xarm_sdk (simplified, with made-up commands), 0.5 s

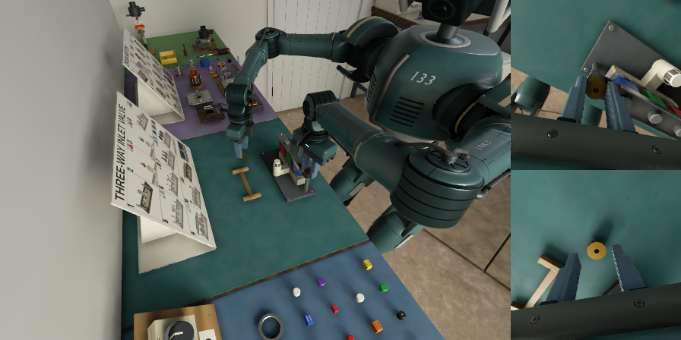R 468 -206 39, 0 0 -100, -65 -76 0, 40. L 336 11 95, 0 0 -100, 30 -95 0, 23. Base. Camera 636 442 617, -22 -67 -71, -94 34 -3
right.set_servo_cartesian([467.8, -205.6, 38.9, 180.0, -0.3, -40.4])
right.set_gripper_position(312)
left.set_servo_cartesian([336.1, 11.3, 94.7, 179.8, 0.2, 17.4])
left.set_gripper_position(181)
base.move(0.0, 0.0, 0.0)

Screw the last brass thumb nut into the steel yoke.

right.set_servo_cartesian([467.6, -205.8, 39.0, 180.0, -0.3, -40.4])
left.set_servo_cartesian([336.4, 11.3, 94.7, 179.8, 0.2, -19.9])
left.set_gripper_position(115)
